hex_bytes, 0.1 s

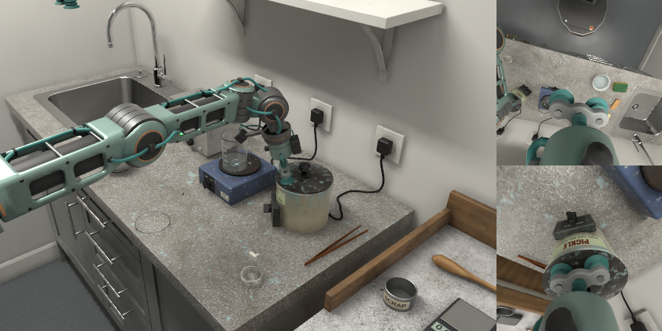R 91 602 943, 22 97 1, -4 0 100, 0. L -373 211 983, 0 100 0, -64 0 77, 40. Camera 735, 0 52 85, 100 0 0

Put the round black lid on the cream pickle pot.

8008008008008008000007FB7FD801800800800000
